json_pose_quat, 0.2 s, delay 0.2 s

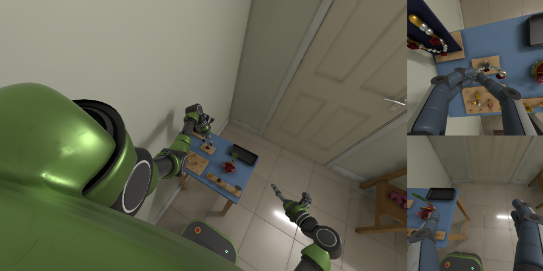R 465 -189 275, 76 11 -64, 14 -99 0, 126, tips 0 -75 146, 12 74 147, -12 74 147. L 600 350 150, 21 6 -97, -25 -96 -12, 3, tips 0 10 146, 12 -8 146, -12 -12 147. Base. Head 32 56. Camera 93 39 1024, 47 30 -83, 54 -84 0
{"right": {"position": [0.465, -0.189, 0.275], "rotation": [0.030, -0.904, -0.066, -0.421], "gripper": 0.126, "thumb": [0.000, -0.075, 0.146], "index": [0.012, 0.074, 0.147], "middle": [-0.012, 0.074, 0.147]}, "left": {"position": [0.600, 0.350, 0.150], "rotation": [0.045, -0.985, 0.133, -0.103], "gripper": 0.003, "thumb": [0.000, 0.010, 0.146], "index": [0.012, -0.008, 0.146], "middle": [-0.012, -0.012, 0.147]}, "base": [0.000, 0.000, 0.000], "head": [0.567, 0.972]}

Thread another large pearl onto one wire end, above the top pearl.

{"left": {"gripper": 0.004, "thumb": [0.000, 0.011, 0.146], "middle": [-0.012, -0.013, 0.147]}, "head": [0.566, 0.972]}
